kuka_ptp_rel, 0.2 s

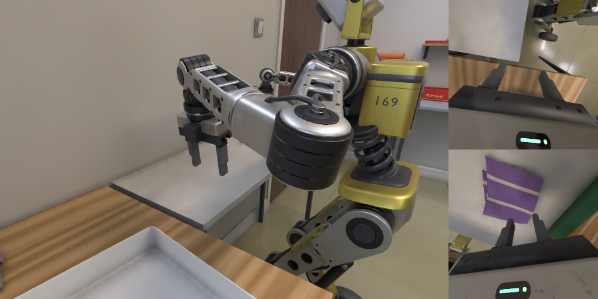R joints 58 54 -57 97 -107 98 -9, 456 -295 84, 0 1 -100, 72 -70 -1, 38. L joints 114 114 -104 137 -82 98 -65, 223 369 159, 0 -17 -98, -100 1 0, 70. Torso joints 336. Base. Camera -150 805 413, 57 -74 -35, -79 -61 1

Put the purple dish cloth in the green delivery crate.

R: PTP_REL {A1 0.38, A2 0.17, A3 -0.71, A4 1.88, A5 0.28, A6 0.43, A7 -6.29}
